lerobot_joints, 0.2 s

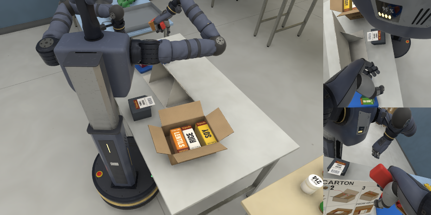R joints 64 73 -39 118 127 -94 -40, 353 -261 365, -9 -1 -100, -6 100 0, 6, tips -3 11 123, 20 33 74, 5 30 76, -8 23 75, -18 29 88. L joints 100 6 -82 119 103 -96 -9, 296 -6 314, 36 53 -77, 43 64 64, 36, tips 15 -22 124, 21 -73 125, 4 -73 126, -13 -73 122, -28 -75 109. Torso joints 709. Base. Camera -772 -337 1024, 66 5 -75, 5 -100 -3
{"right_j1.pos": 64.3, "right_j2.pos": 72.6, "right_j3.pos": -38.6, "right_j4.pos": 117.7, "right_j5.pos": 126.6, "right_j6.pos": -94.1, "right_j7.pos": -40.3, "right_grip.pos": 6, "right_thumb_x.pos": -2.7, "right_thumb_y.pos": 11.1, "right_thumb_z.pos": 123.1, "right_index_x.pos": 20.0, "right_index_y.pos": 33.5, "right_index_z.pos": 74.2, "right_middle_x.pos": 5.0, "right_middle_y.pos": 30.3, "right_middle_z.pos": 75.8, "right_ring_x.pos": -7.9, "right_ring_y.pos": 23.0, "right_ring_z.pos": 74.8, "right_little_x.pos": -18.4, "right_little_y.pos": 29.2, "right_little_z.pos": 88.0, "left_j1.pos": 99.8, "left_j2.pos": 5.7, "left_j3.pos": -81.6, "left_j4.pos": 119.5, "left_j5.pos": 102.5, "left_j6.pos": -96.0, "left_j7.pos": -9.1, "left_grip.pos": 38, "left_thumb_x.pos": 15.3, "left_thumb_y.pos": -21.6, "left_thumb_z.pos": 124.2, "left_index_x.pos": 21.4, "left_index_y.pos": -72.6, "left_index_z.pos": 125.3, "left_middle_x.pos": 4.3, "left_middle_y.pos": -72.6, "left_middle_z.pos": 125.5, "left_ring_x.pos": -12.7, "left_ring_y.pos": -72.9, "left_ring_z.pos": 121.8, "left_little_x.pos": -27.7, "left_little_y.pos": -75.3, "left_little_z.pos": 108.8, "t1.pos": 708.9, "forward.pos": 0.0, "left.pos": 0.0, "turn_left.pos": 0.0}

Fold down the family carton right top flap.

{"right_j1.pos": 64.0, "right_j2.pos": 73.5, "right_j3.pos": -38.1, "right_j4.pos": 118.2, "right_j5.pos": 126.7, "right_j6.pos": -93.4, "right_j7.pos": -41.1, "right_grip.pos": 5, "right_thumb_x.pos": -2.6, "right_thumb_y.pos": 12.4, "right_thumb_z.pos": 123.3, "right_index_x.pos": 20.0, "right_index_y.pos": 34.8, "right_index_z.pos": 71.5, "right_middle_x.pos": 5.1, "right_middle_y.pos": 31.0, "right_middle_z.pos": 71.7, "right_ring_x.pos": -8.0, "right_ring_y.pos": 22.2, "right_ring_z.pos": 70.7, "right_little_x.pos": -15.8, "right_little_y.pos": 28.2, "right_little_z.pos": 86.7, "left_j1.pos": 99.8, "left_j2.pos": 5.4, "left_j3.pos": -81.6, "left_j4.pos": 119.4, "left_j5.pos": 102.5, "left_j6.pos": -96.0, "left_j7.pos": -9.3, "left_grip.pos": 37, "left_thumb_x.pos": 15.3, "left_thumb_y.pos": -20.9, "left_thumb_z.pos": 124.1, "left_index_x.pos": 22.2, "left_index_y.pos": -72.8, "left_index_z.pos": 125.3, "left_middle_x.pos": 4.3, "left_middle_y.pos": -72.6, "left_middle_z.pos": 125.5, "left_ring_x.pos": -12.7, "left_ring_y.pos": -72.9, "left_ring_z.pos": 121.7, "left_little_x.pos": -27.8, "left_little_y.pos": -75.3, "left_little_z.pos": 108.8, "t1.pos": 709.1, "forward.pos": -0.1, "left.pos": 0.0, "turn_left.pos": 0.8}
